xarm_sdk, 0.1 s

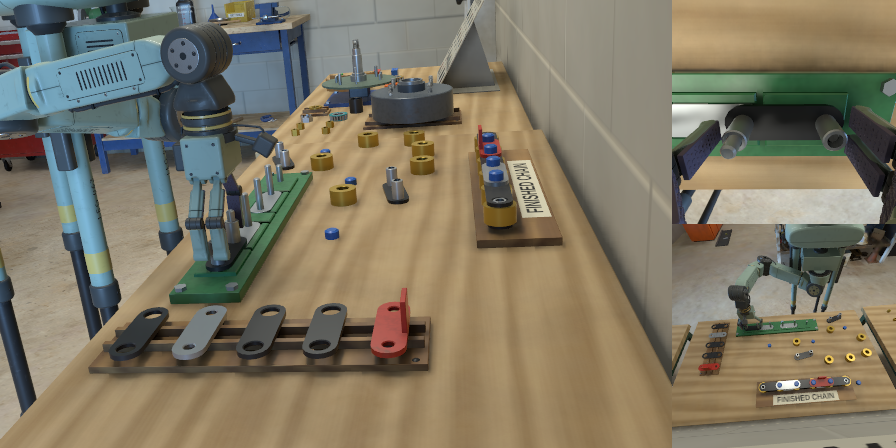R 487 -404 43, 0 -1 -100, 10 -99 1, 108. Base. Camera 888 -1264 380, -26 91 -33, 97 24 -9
arm.set_servo_cartesian([487.1, -404.0, 43.0, 179.7, 0.1, 5.7])
arm.set_gripper_position(764)
base.move(0.0, 0.0, 0.0)

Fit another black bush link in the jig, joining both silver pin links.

arm.set_servo_cartesian([492.2, -394.8, 77.7, 179.7, 0.1, 6.0])
base.move(0.0, -0.1, 0.0)
